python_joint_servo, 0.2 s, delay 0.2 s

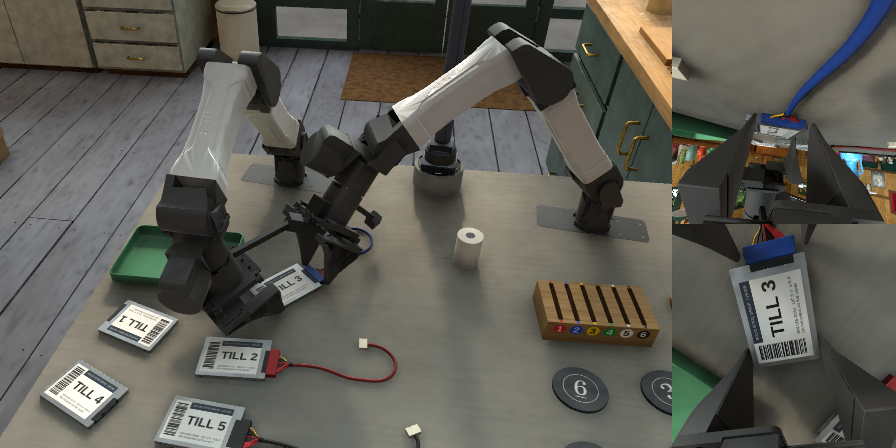R joints 3 42 77 75 80 38, 408 -225 14, -24 17 -96, 59 80 0, 73. L joints 64 37 87 17 109 21, 330 -161 14, 55 -39 -74, 59 81 1, 58. Camera 1034 53 687, -76 -20 -62, -25 97 0
right.servo_j([0.049, 0.733, 1.341, 1.303, 1.389, 0.663])
right.gripper.move(0.073)
left.servo_j([1.114, 0.645, 1.526, 0.296, 1.895, 0.365])
left.gripper.move(0.058)

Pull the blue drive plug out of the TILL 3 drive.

right.servo_j([0.049, 0.733, 1.341, 1.303, 1.388, 0.661])
right.gripper.move(0.059)
left.servo_j([1.115, 0.646, 1.526, 0.292, 1.890, 0.367])
left.gripper.move(0.035)
